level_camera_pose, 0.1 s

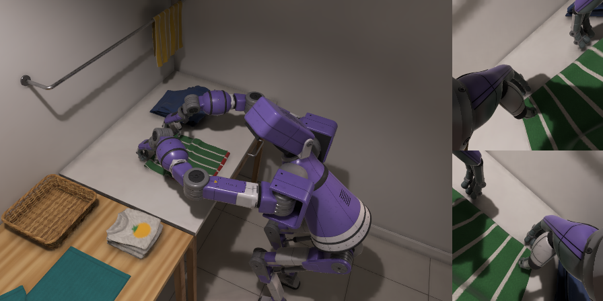R -199 1183 1349, 3 100 -2, -96 3 29, 41, tips 15 19 124, 21 75 126, 4 75 125, -13 75 122. L -280 1183 1176, 3 100 -1, 84 -3 -54, 41, tips 14 -19 124, 21 -75 126, 4 -75 126, -13 -75 122. Base. Camera 2032, 4 69 72, 100 -5 0
R450796587503600498404503529041t500500500i500500500m500500500r500500500 L430796544503600499584497446041t500500500i500500500m500500500r500500500 B500500500

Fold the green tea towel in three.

Lt500499500
